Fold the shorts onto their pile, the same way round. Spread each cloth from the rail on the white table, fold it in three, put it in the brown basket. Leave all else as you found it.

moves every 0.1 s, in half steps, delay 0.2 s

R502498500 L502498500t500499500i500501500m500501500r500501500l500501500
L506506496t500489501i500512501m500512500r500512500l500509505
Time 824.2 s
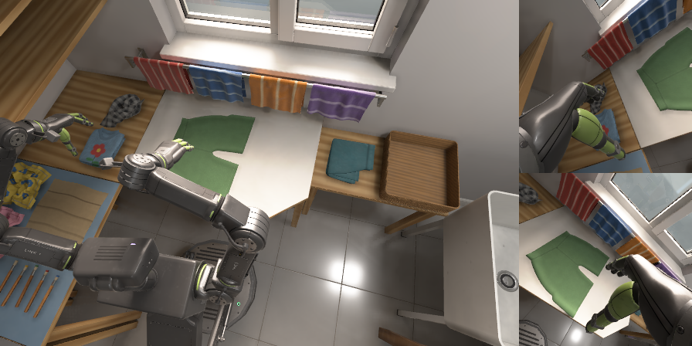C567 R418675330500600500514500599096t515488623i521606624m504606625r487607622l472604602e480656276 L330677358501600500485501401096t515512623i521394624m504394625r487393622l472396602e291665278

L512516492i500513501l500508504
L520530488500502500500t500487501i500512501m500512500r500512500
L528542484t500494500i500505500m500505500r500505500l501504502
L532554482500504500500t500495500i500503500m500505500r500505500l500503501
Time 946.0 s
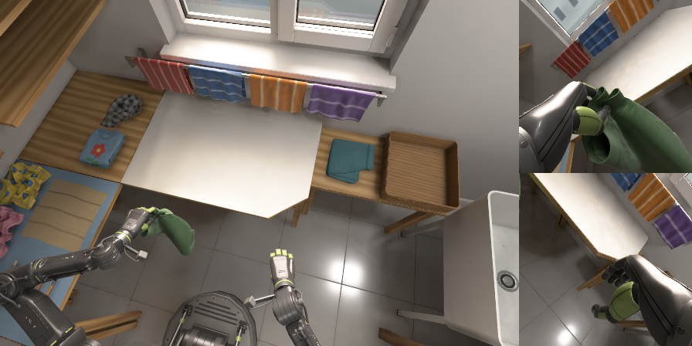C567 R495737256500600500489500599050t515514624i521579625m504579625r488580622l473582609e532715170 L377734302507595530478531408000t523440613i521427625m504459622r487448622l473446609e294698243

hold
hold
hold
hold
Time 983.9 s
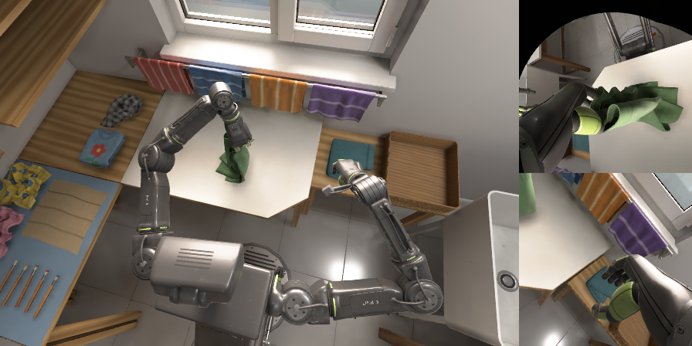C567 R550712329500600500489500599050t515514624i521579625m504579625r488580622l473582609e587690243 L462704369507593537473466590000t524439613i521427625m505462621r487448622l473447609e399679337

R481486492503490490500i500510500 L502480496498490500500
R477484490505486488500t500496500l500503499 L502474496498488498500
R473482490507482485500 L502470496498484498500e505478493
R469478491507482485500 L501468494498484500500
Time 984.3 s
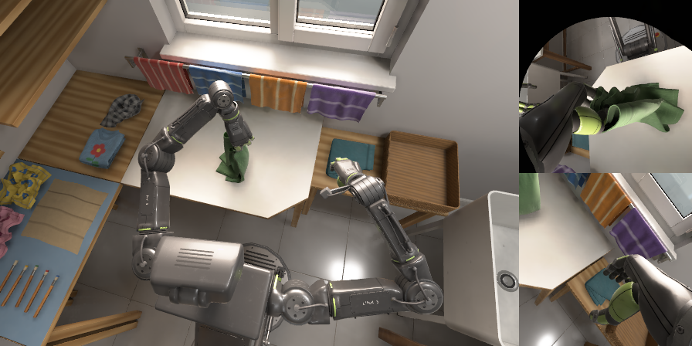C567 R548710328505600502482499598074t515503624i521591625m504592625r487592622l473593608e587689243 L463702368505593536468467589000t524439613i521427625m505462621r487448622l473447609e400677337

R467476491507482483500 L503468494498484500500
R467478491507480483500 L503466494498482498500
R467480491507480483500l500499500 L504468496498482498500
R465478491509480483500 L504468496498482498500
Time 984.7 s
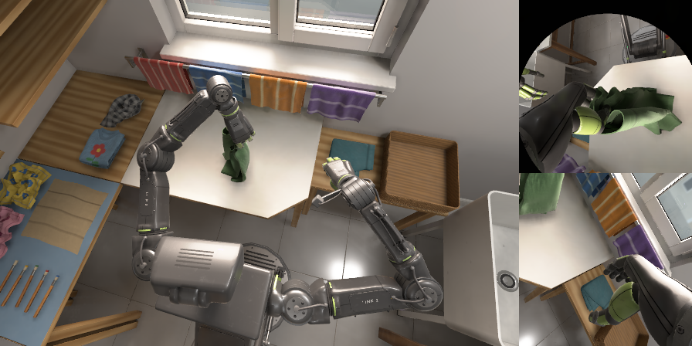C567 R542706326516598509468497595075t515502625i521592625m504592625r487592622l472594607e586688246 L464695367501594535457469585000t524439613i521427625m505462621r487448622l473447609e402673336

R465478493509480485500l500501500 L503470494498484500500
R463478491507480485500l500501500 L503470494498484500500
R463478491507482483500 L503470494498482498500
R463478493507482483500 L504470496498482498500
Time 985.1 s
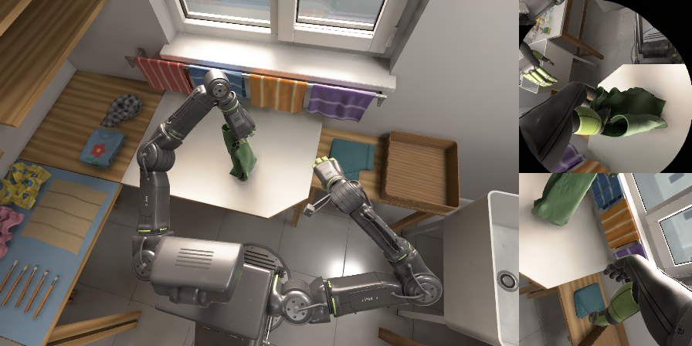C567 R535702325526595518454496588075t515502625i521592625m504592625r487592622l472594607e585685249 L465689367497594533446471579000t524439613i521427625m505462621r487448622l473447609e404669334

R461478495507480485500 L504470496498484498500
R461478493507480485500 L504470496496484500500
R461478493509480485500 L503472494496482500500
R459476494511482485500 L503472494498482498500
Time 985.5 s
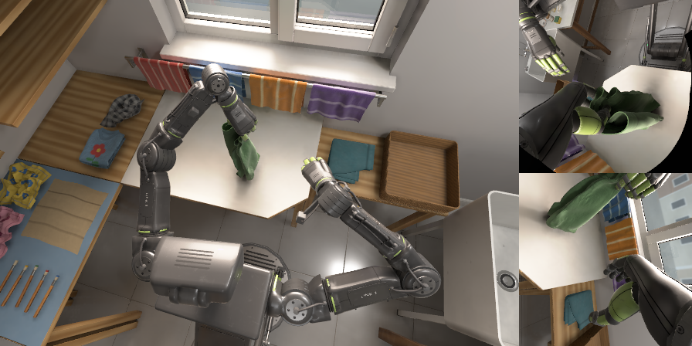C567 R528697325534590527441498580075t515502625i521592625m504592625r487592622l472594607e584681255 L466683366493595530436473572000t524439613i521427625m505462621r487448622l473447609e406666333

R459476494513482487500e489478515 L504472496500482498500
R457478496515482489500 L504472496498480498500
R457478496515482491500 L504472496498480498500
R457478496515482491500 L506474495498482498500
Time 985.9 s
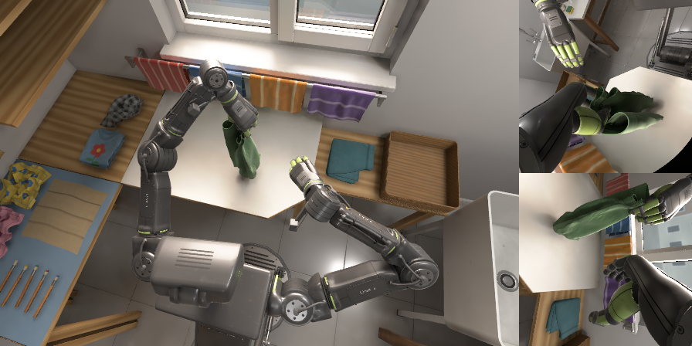C567 R520692324539583540430498571075t515502625i521592625m504592625r487592622l472594607e581677258 L468677365490596527426475562000t524439613i521427625m505461621r487448622l473447609e408663331

R457476496517482490500 L506474495498482498500
R455476496517482490500 L506472495498480498500
R453476496517482490500 L506472495498480498500e509480487
R451476496515480491500 L505474493498482498500e507480487
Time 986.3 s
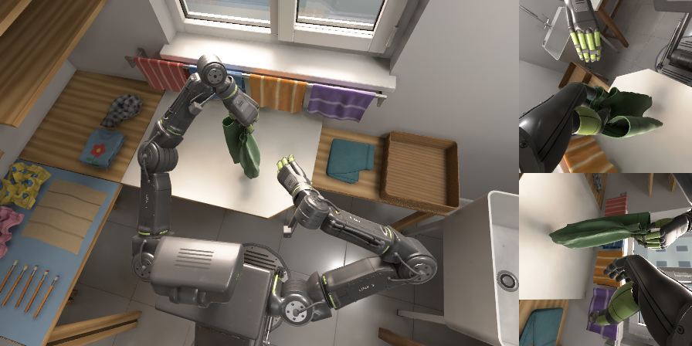C567 R511687324538574555420496560075t515502625i521592625m504592625r487592622l472594607e579674262 L469672364487597523417477552000t524439613i521427625m505461621r487448622l473447609e411660329

R452476498515480491500 L504474496500480498500
R452478498517482490500 L504476496498480498500
R450476498517482490500 L506476495498482498500
R448476499517482488500 L506476495498482498500
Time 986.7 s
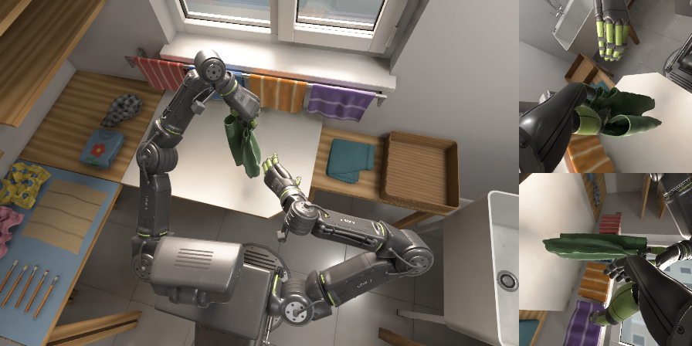C567 R501682325534564569412495547075t515502625i521592625m504592625r487592622l472594607e576671267 L471666364485597519410479539000t524439613i521427625m505461621r487448622l473447609e412656327

R450476500517482490500 L506476495498480498500
R450476500515482491500 L506476495498480498500
R452478500515484491500e478480520 L506478495500484498500
R456480500513486493500 L504480496500486498500
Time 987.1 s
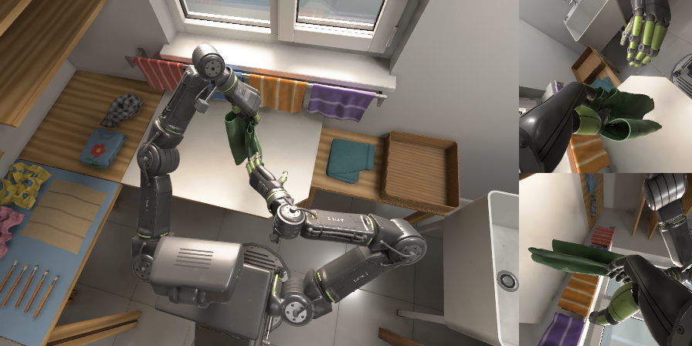C567 R490677326528552581406497534075t515502625i521592625m504592625r487592622l472594607e571667273 L473662363484598514405481526000t524439613i521427625m505461621r487448622l473447609e415653324

R466484499511488493500 L502484496498488498500
R476488500508492495500 L502490498498490498500
R486494499504496498500
R494498499
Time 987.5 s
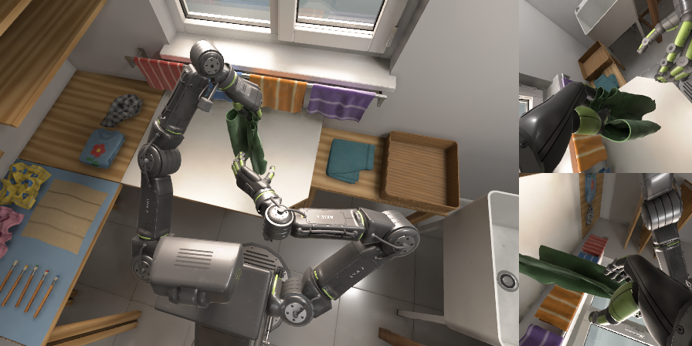C567 R481673327523543587403500525075t515502625i521592625m504592625r487592622l472594607e567664276 L474658362484598511403482516000t524439613i521427625m505461621r487448622l473447609e417651323

R498498498
hold
hold
hold
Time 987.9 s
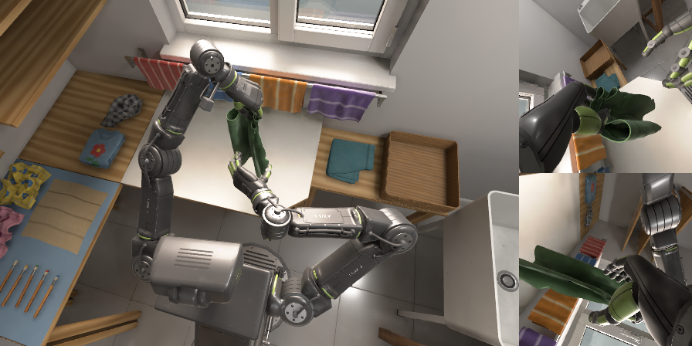C567 R480672327522542588403501524075t515502625i521592625m504592625r487592622l472594607e566663277 L474658363484598511403483515000t524439613i521427625m505461621r487448622l473447609e417651323

hold
hold
hold
hold
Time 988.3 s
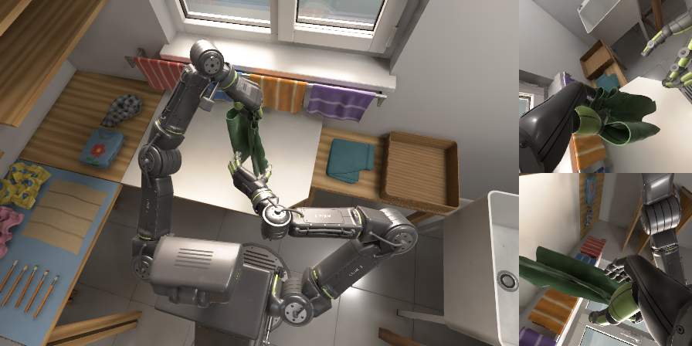C567 R480672327522542588403501524075t515502625i521592625m504592625r487592622l472594607e566663277 L474658363484598511403483515000t524439613i521427625m505461621r487448622l473447609e417651323

hold
hold
hold
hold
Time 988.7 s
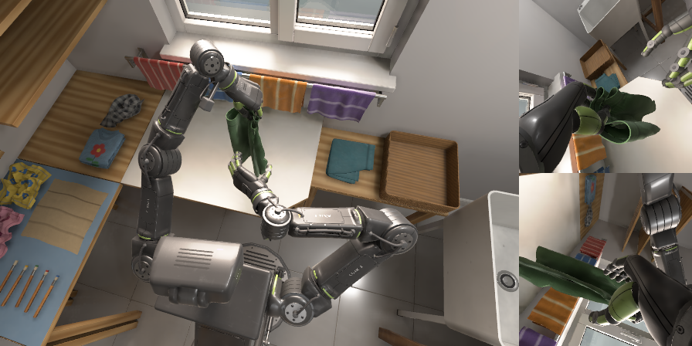C567 R480672327522542588403501524075t515502625i521592625m504592625r487592622l472594607e566663277 L474658363484598511403483515000t524439613i521427625m505461621r487448622l473447609e417651323

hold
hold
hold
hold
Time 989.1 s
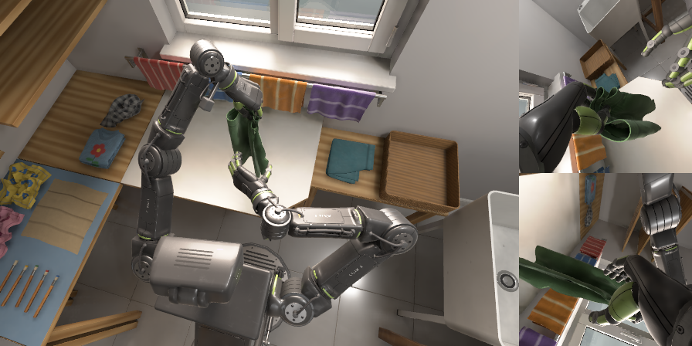C567 R480672327522542588403501524075t515502625i521592625m504592625r487592622l472594607e566663277 L474658363484598511403483515000t524439613i521427625m505461621r487448622l473447609e417651323

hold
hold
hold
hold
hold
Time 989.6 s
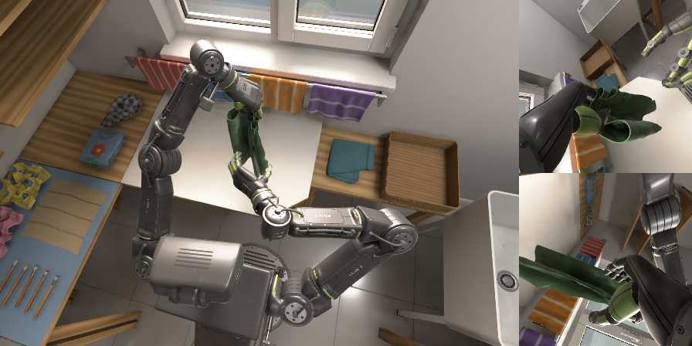C567 R480672327522542588403501524075t515502625i521592625m504592625r487592622l472594607e566663277 L474658363484598511403483515000t524439613i521427625m505461621r487448622l473447609e417651323

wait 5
R499500506502498500500
R497504514504496500500
R498508524504494500500
R497510530504492500500
R497512536506492499500
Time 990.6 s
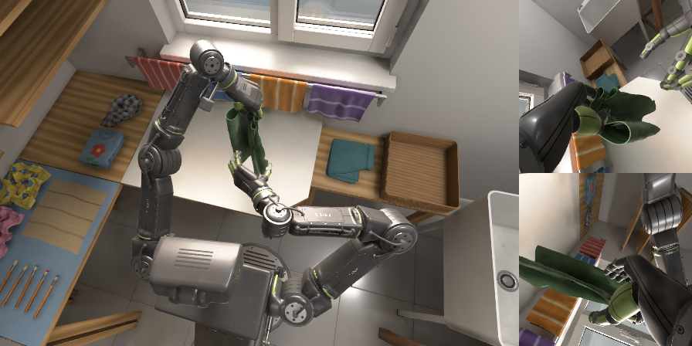C567 R480673329520541589402500522075t515502625i521592625m504592625r487592622l472594607e567666278 L474658362484598511403483515000t524439613i521427625m505461621r487448622l473447609e417651323

R498512540508490499500
R500510542508490499500 L498496496
R504508544508492499500
R504504544506494499500
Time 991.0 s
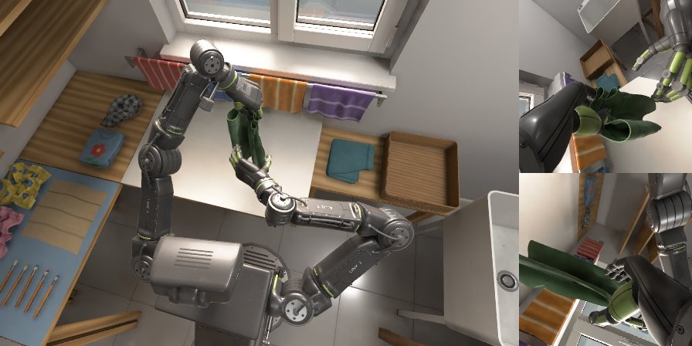C567 R480676338514537592401500515075t515502625i521592625m504592625r487592622l472594607e569673280 L474658363484598511403483515000t524439613i521427625m505461621r487448622l473447609e417651323

R502502542
R502502544
R502502542
R504500540e493502509
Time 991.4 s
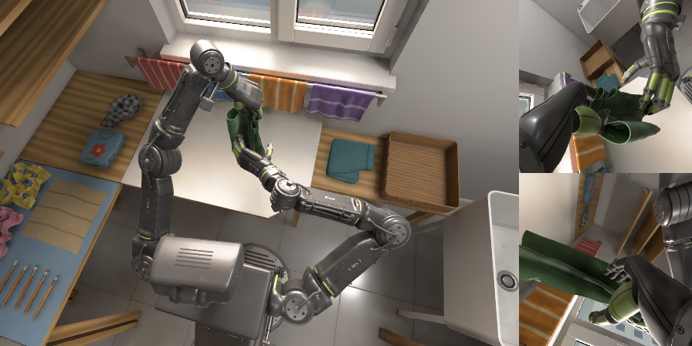C567 R481677347511534593401500511075t515502625i521592625m504592625r487592622l472594607e569676282 L474658362484598511403483515000t524439613i521427625m505461621r487448622l473447609e417651323

R503498534
R502498526
R502498518
R499498510
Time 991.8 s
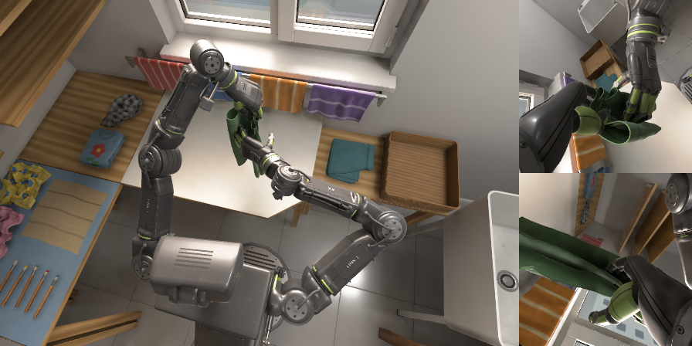C567 R482678357510534593401500511075t515502625i521592625m504592625r487592622l472594607e567678284 L474658363484598511403483515000t524439613i521427625m505461621r487448622l473447609e417651323

hold
hold
hold
hold
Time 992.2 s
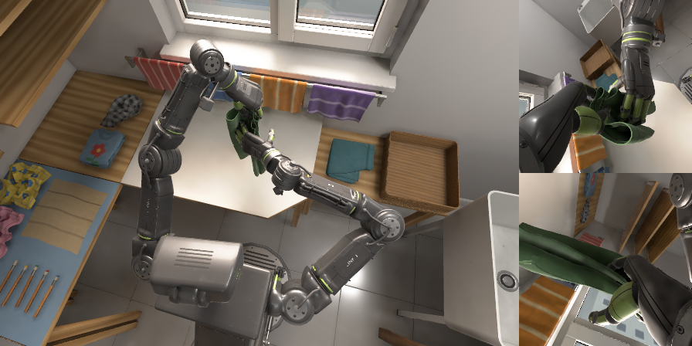C567 R482678359510534593401500511075t515502625i521592625m504592625r487592622l472594607e567678285 L474658363484598511403483515000t524439613i521427625m505461621r487448622l473447609e417651323

hold
hold
hold
Rt500502500i500498500m500498500r500498500l500497501
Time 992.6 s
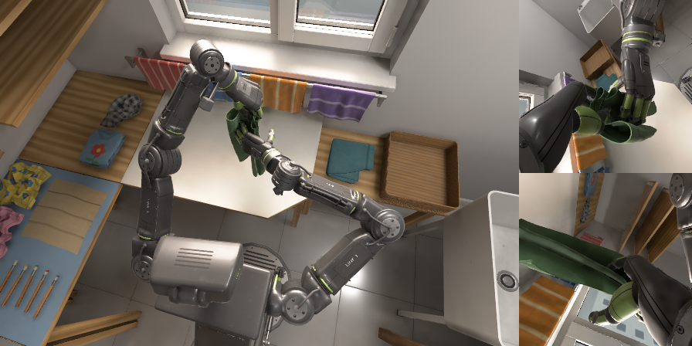C567 R482678359510534593401500511075t515502625i521592625m504592625r487592622l472594607e567678285 L474658362484598511403483515000t524439613i521427625m505461621r487448622l473447609e417651323

Rt500504500i500495500m500495500r500495500l500490502
Rt500504500m500495500
Rt500504500i500495500m500495500r500495500l500493501
Rt500504500i500495500m500495500r500495500l500495500
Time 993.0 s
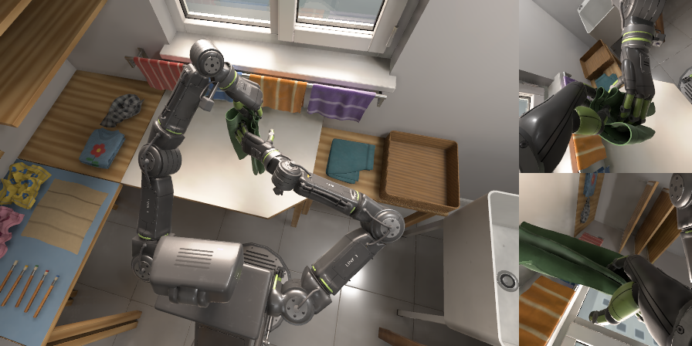C567 R482678359510534593401500511069t515504625i521588625m504589625r488589622l472587609e567678285 L474658362484598511403483515000t524439613i521427625m505461621r487448622l473447609e417651323

Rt500504500i500495500m500495500r500495500
Rt500504500i500495500m500495500r500495500l500496500
Rt500504500i500495500m500495500r500495500l500496500
Rt500504500i500495500m500495500r500495500l500496500
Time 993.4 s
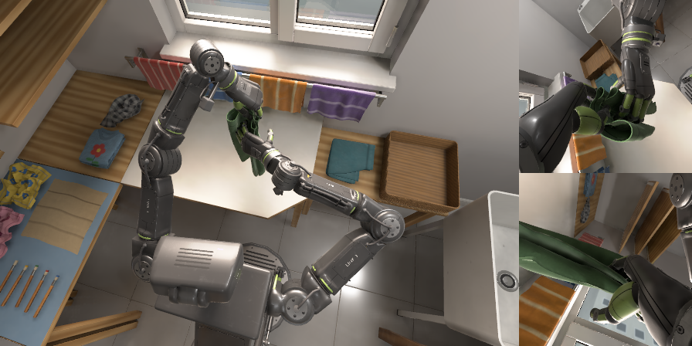C567 R482678359510534593401500511060t515508625i521583625m504584625r488584622l472581609e567678285 L474658362484598511403483515000t524439613i521427625m505461621r487448622l473447609e417651323

Rt500504500i500495500m500495500r500495500l500496500
Rt500504500i500495500m500495500r500495500l500496500
Rt500505500i500495500m500495500r500495500l500496500
Rt500505500i500495500m500495500r500495500l500496500
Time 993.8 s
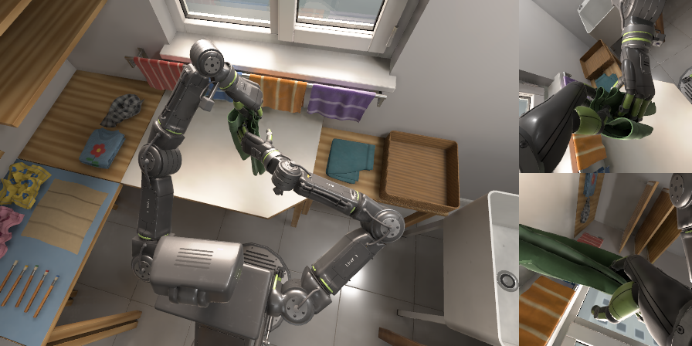C567 R482678359510534593401500511048t515513625i521576625m504577625r488577622l472576609e567678285 L474658362484598511403483515000t524439613i521427625m505461621r487448622l473447609e417651323

Rt500505500i500495500m500495500r500495500l500495500
Rt500505500i500495500m500495500r500495500l500495500
Rt500505500i500495500m500495500r500495500l500495500
Rt500505500i500495500m500495500r500494500l500494500
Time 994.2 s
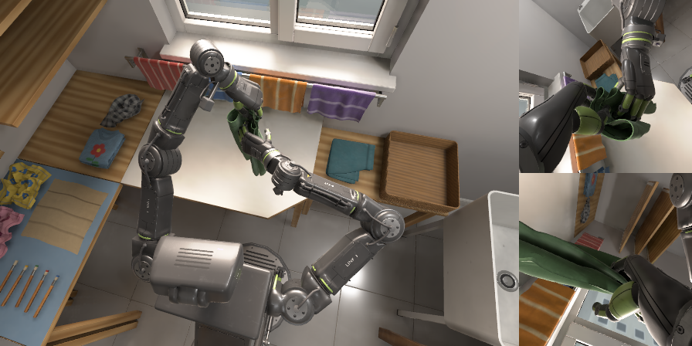C567 R482678359510534593401500511036t515519625i521570625m504571625r488571622l472572609e567678285 L474658362484598511403483515000t524439613i521427625m505461621r487448622l473447609e417651323

Rt500505500i500495500m500495500r500494500l500494500
Rt500505500i500495500m500495500r500494500l500494500
Rt500505500i500494500m500495500r500494500l500493500
Rt500506500i500494500m500495500r500494500l500493499
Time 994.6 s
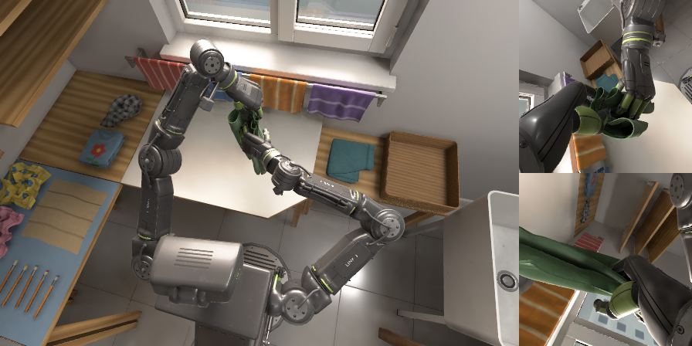C567 R482678359510534593401500511024t515525625i521564626m504564625r488565622l472567610e567678285 L474658362484598511403483515000t524439613i521427625m505461621r487448622l473447609e417651323

Rt500506500i500494500m500495500r500494499l501492499
Rt500505500i500494500m500495500r500494499l501498499
Rt500506500i500494500m500495500r500494500
Rt500506500i500494500m500495500r500495500
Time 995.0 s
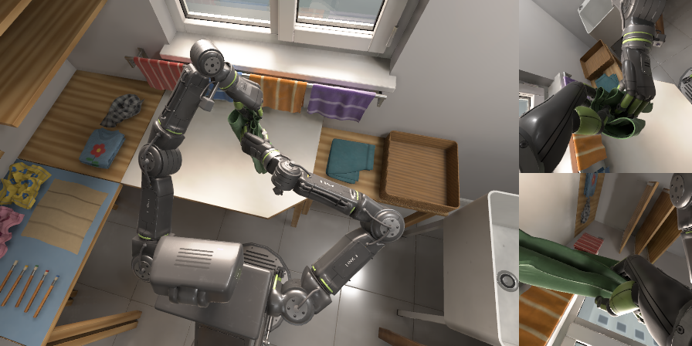C567 R482678359510534593401500511013t515531625i521558626m504559625r488559622l472562610e567678285 L474658362484598511403483515000t524439613i521426625m505461621r487448622l473447609e417651323

Rt500506500i500493499m500495500r500494500
Rt500507499i500494498m500495499r500493499
Rt500508499m500494499r500493499
Rt500506498i500498499m500496499l499500500
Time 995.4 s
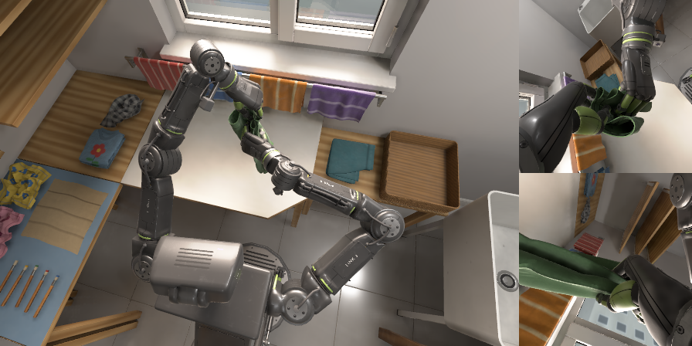C567 R482678359510534593401500511002t515535626i521551626m504553626r487554623l473563609e567678285 L474658362484598511403483515000t524439613i521426625m505461621r487448622l473447609e417651323

Rt501516495i499494497m500496498r501496498
Rt502525492i498489496m500494497r501495498l500499500
Rt503530489i498487494m501493496r501494497
Rr501495498
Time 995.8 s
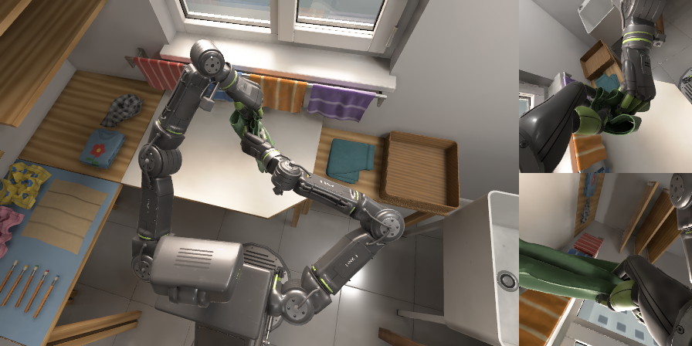C567 R482678359510534593401500511001t515534626i521549625m504551626r487551623l473563609e567678285 L474658362484598511403483515000t524439613i521426625m505461621r487448622l473447609e417651323

hold
Rl500499500
hold
hold
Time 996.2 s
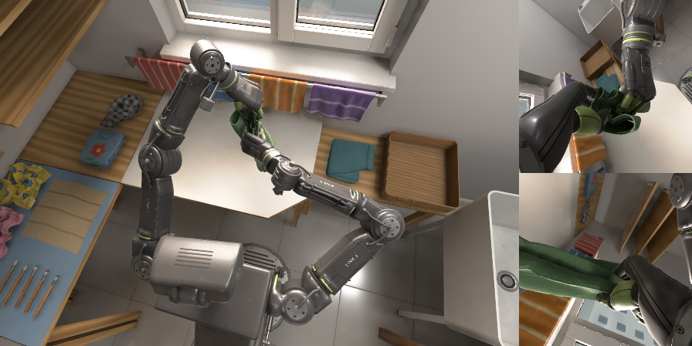C567 R482678359510534593401500511001t514536626i519551626m505552626r487551622l473562609e567678285 L474658362484598511403483515000t524439613i521426625m505461621r487448622l473447609e417651323

Rl500498500
hold
hold
Rl500498499
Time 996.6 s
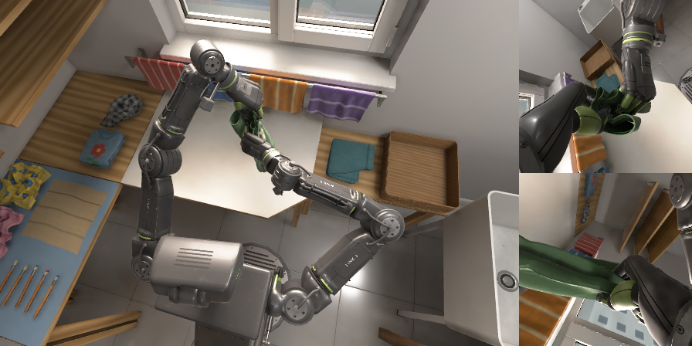C567 R482678359510534593401500511001t514536626i519551626m505552626r487551622l473562610e567678285 L474658362484598511403483515000t524439613i521426625m505461621r487448622l473447609e417651323

hold
hold
Rl500499500
hold
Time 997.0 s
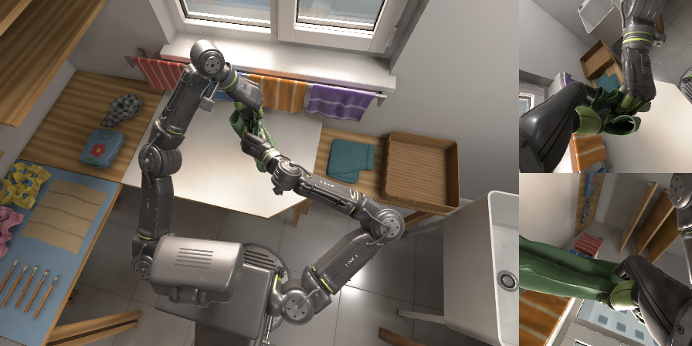C567 R482678359510534593401500511001t514536626i519551626m505552626r487550622l473561609e567678285 L474658362484598511403483515000t524439613i521426625m505461621r487448622l473447609e417651323

hold
hold
hold
hold
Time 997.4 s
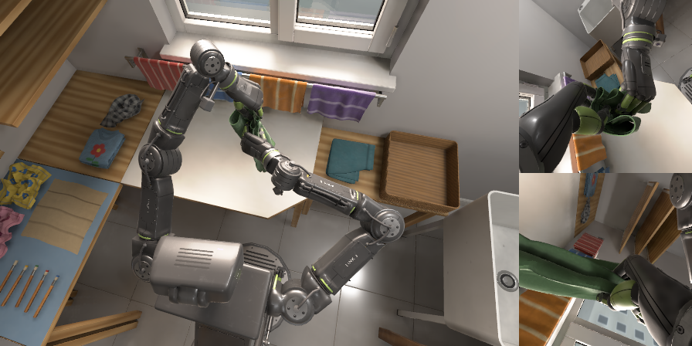C567 R482678359510534593401500511001t514536626i519551626m505552626r487550622l473562609e567678285 L474658362484598511403483515000t524439613i521426625m505461621r487448622l473447609e417651323

hold
hold
hold
hold
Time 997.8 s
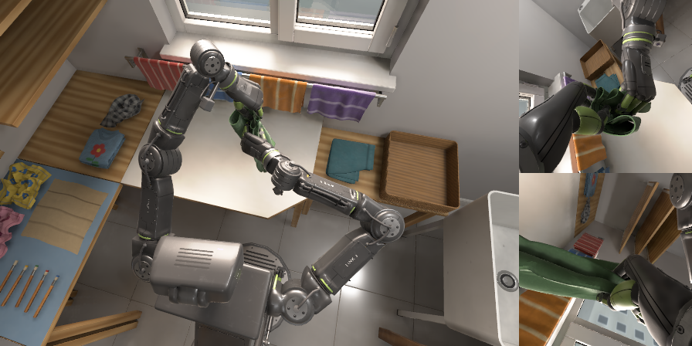C567 R482678359510534593401500511001t514536626i519551626m505552626r487550622l473562609e567678285 L474658362484598511403483515000t524439613i521426625m505461621r487448622l473447609e417651323

hold
hold
hold
hold
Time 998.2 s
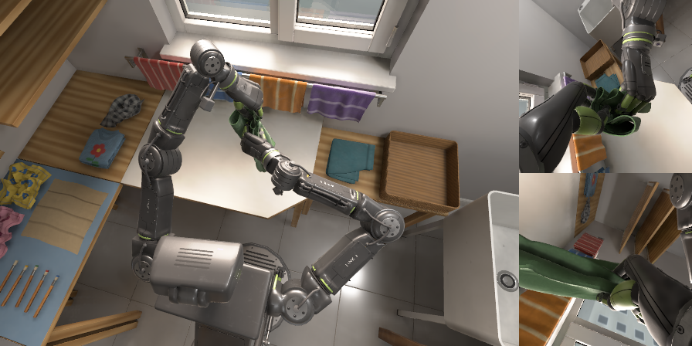C567 R482678359510534593401500511001t514536626i519551626m505552626r487550622l473562609e567678285 L474658362484598511403483515000t524439613i521426625m505461621r487448622l473447609e417651323

hold
Lt497489493i500517496m500503498r500499500l499499500
Lt494505502i500511498m499490502r499491501l498491501
Lt492531510i500501500m499470506r500479501l498482501
Lt491545511i500495500m499461505r500476500l499477500
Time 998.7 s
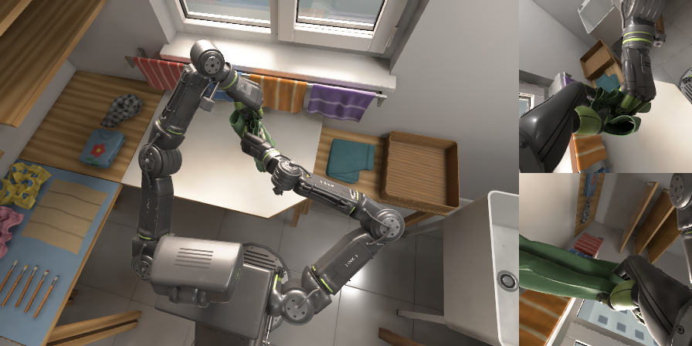C567 R482678359510534593401500511001t514536626i519551626m505552626r487550622l473561609e567678285 L474658362484598511403483515000t524439613i521426625m505459621r487446622l472444610e417651323

Rr501496498l500499500 Lt491546508i500494500m500468502l501484500
Lt495530502i500494500m501479498r500490499l501489499
Rl500499500 L498500496t499509500i500498500m500492498l502494499
Lt500499500m500499500
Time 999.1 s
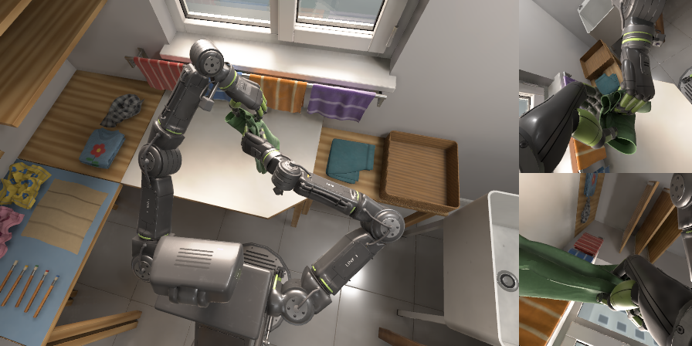C567 R482678359511534593401500511001t514536626i519551626m505552626r488548621l473560609e567678285 L474658362484598511403483515052t515487624i521420625m504420625r487422622l471422610e417651323

Li500501500m500503500
Rl500499500 Lm500503501
hold
hold
